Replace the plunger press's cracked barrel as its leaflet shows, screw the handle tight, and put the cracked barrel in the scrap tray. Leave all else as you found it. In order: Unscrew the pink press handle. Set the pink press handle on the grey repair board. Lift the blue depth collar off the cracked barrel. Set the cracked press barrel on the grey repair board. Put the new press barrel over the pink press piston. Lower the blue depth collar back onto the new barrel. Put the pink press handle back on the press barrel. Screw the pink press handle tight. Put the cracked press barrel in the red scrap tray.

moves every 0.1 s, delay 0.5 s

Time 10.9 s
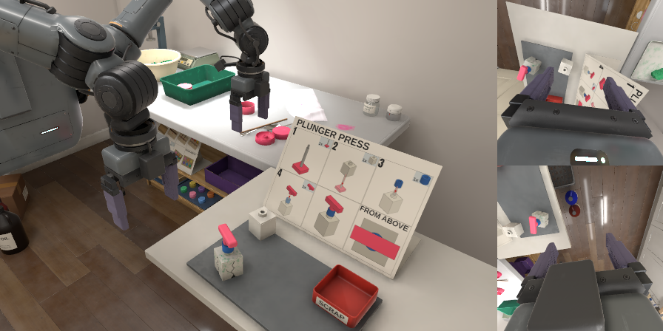C533 R456607376500600500435500424094e377511372 L500613473500600500565500576094e454525530

hold
B500500503
B501499509
B502497518
B503495527
B504494536
B505493544
B506492552
B506491559
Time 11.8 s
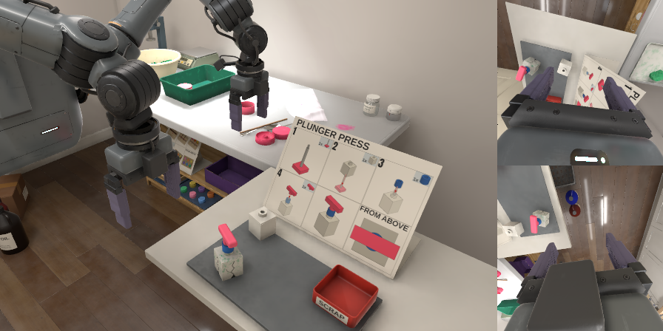C533 R457607378500600500436500423094e378511372 L500613476500600500564500577094e453525531

B507490565
B508489569
B509489573
B509488577
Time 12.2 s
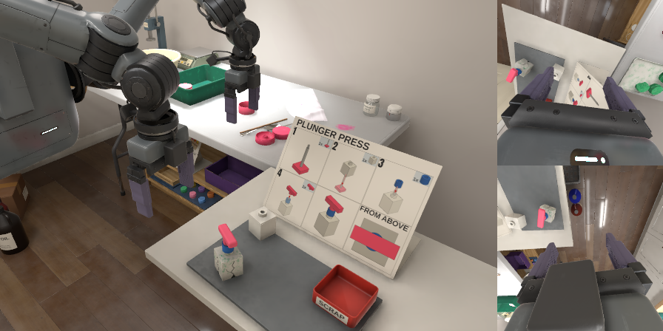C533 R465607388500600500448500415094e387511372 L493613491500600500552500585094e438525539

B509488579
B509488580
B509488579
B509488578
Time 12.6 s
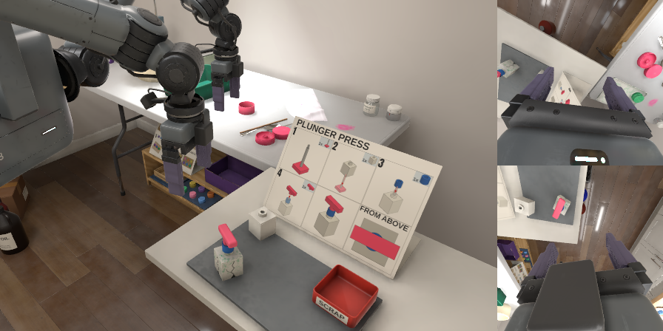C533 R473607405500600500467500406094e401511373 L480613512500600500533500594094e416525548

B509488576
B508489574
B508489570
B507490564
